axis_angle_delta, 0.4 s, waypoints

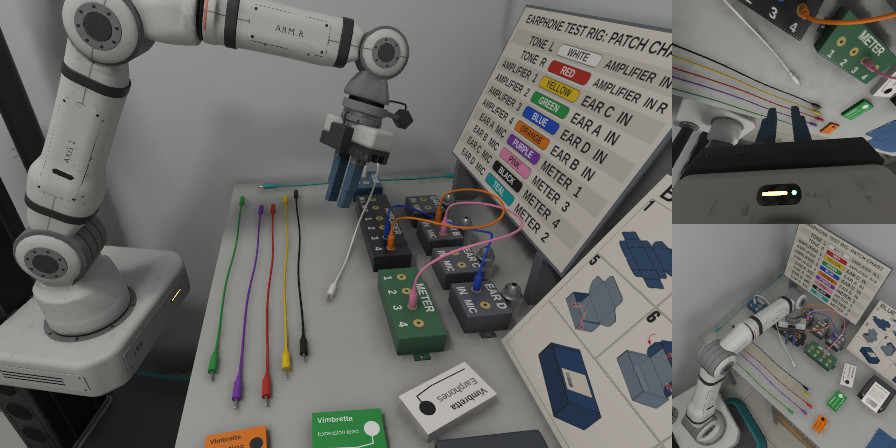R 550 58 960, -25 -28 -93, 75 -66 0, 20. Camera 640 -533 1281, -14 84 -53, 99 15 -1

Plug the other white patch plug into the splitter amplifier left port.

position: -0.2 -0.6 -4.1; rotation: 0.00 0.01 1.00 28.5
